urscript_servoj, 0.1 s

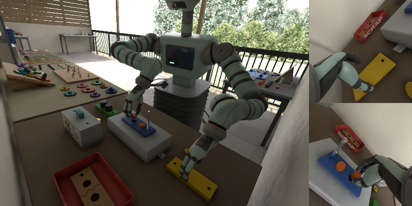R joints 95 21 -76 81 80 -104 124, 573 60 879, 0 0 -100, 99 -16 0, 20, tips 12 23 105, 20 55 105, 5 56 105. L joints 42 49 -14 87 71 -81 34, 618 340 823, 1 0 -100, -99 16 -1, 68, tips 13 1 104, 20 -79 105, 6 -79 105. Torso joints 187. Base. Camera 947 408 1185, -74 -50 -44, -59 81 7
servoj([1.6532, 0.3595, -1.3242, 1.4224, 1.3933, -1.8137, 2.1696]) # right
rq_move(192) # right
set_thumb([0.012, 0.023, 0.105]) # right
set_index([0.020, 0.055, 0.105]) # right
set_middle([0.005, 0.056, 0.105]) # right
servoj([0.7258, 0.8627, -0.2438, 1.5242, 1.2320, -1.4188, 0.5978]) # left
rq_move(41) # left
set_thumb([0.013, 0.001, 0.104]) # left
set_index([0.020, -0.079, 0.105]) # left
set_middle([0.006, -0.079, 0.105]) # left
set_torso([0.187])
set_base([0.000, 0.000, 0.0000])

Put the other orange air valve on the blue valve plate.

servoj([1.6510, 0.3569, -1.3236, 1.4190, 1.3931, -1.8105, 2.1679]) # right
rq_move(238) # right
set_thumb([0.013, 0.039, 0.100]) # right
set_index([0.019, 0.049, 0.104]) # right
set_middle([0.005, 0.046, 0.101]) # right
servoj([0.7197, 0.8586, -0.2452, 1.5221, 1.2221, -1.4103, 0.5980]) # left
set_middle([0.005, -0.080, 0.105]) # left
set_base([0.000, 0.000, 0.0004])
